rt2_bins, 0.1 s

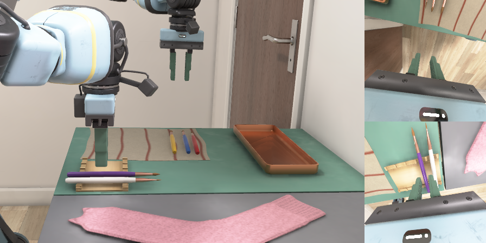R 333 -240 48, 1 0 -100, 2 -100 0, 19. L 511 189 127, 0 0 -100, -100 1 0, 26. Base. Camera 385 -1066 339, 11 96 -26, 99 -10 4

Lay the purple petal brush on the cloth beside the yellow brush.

0 128 128 123 128 128 128 212 128 128 128 128 128 128 195 128 128 128
